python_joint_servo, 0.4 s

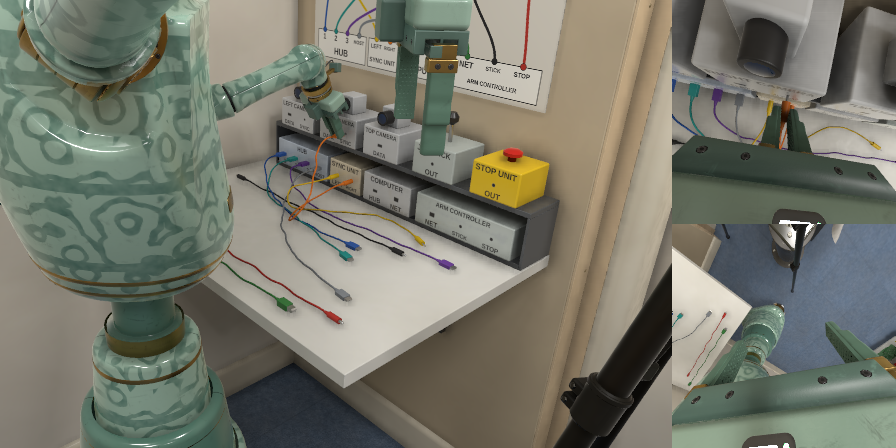R joints 141 64 -118 122 153 -115 92, 348 -298 451, 0 0 -100, 0 -100 0, 110. L joints -4 34 31 105 57 -102 51, 373 586 174, 39 30 -87, 61 -79 0, 11. Torso joints 439. Base. Camera 205 -860 611, 11 90 -43, 99 -10 4
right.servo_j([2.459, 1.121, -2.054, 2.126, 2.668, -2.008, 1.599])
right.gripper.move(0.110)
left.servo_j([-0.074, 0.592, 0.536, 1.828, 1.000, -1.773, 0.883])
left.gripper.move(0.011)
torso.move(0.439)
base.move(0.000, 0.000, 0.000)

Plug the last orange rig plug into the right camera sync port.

right.servo_j([2.455, 1.113, -2.053, 2.121, 2.666, -2.004, 1.598])
left.servo_j([-0.026, 0.615, 0.512, 1.759, 0.985, -1.741, 0.857])
left.gripper.move(0.000)
